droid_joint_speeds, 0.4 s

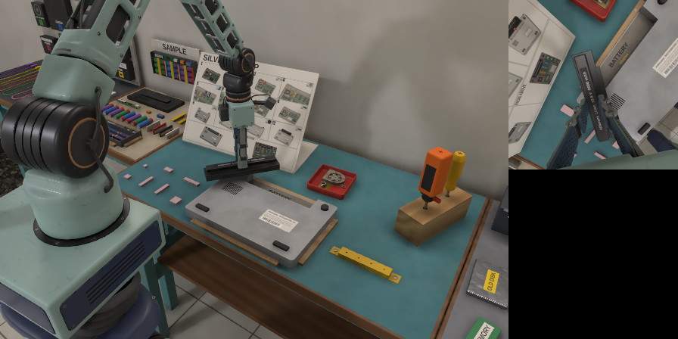R joints -8 47 -10 100 13 34 37, 538 9 92, 1 0 -100, -72 -70 -1, 23. Torso joints 444. Base. Camera -277 -503 709, 72 41 -56, 49 -87 -2

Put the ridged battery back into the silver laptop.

[0.08, 0.01, -0.15, 0.02, 0.20, 0.00, 0.35, 1.00, 0.000, 0.000, 0.000, 0.000]
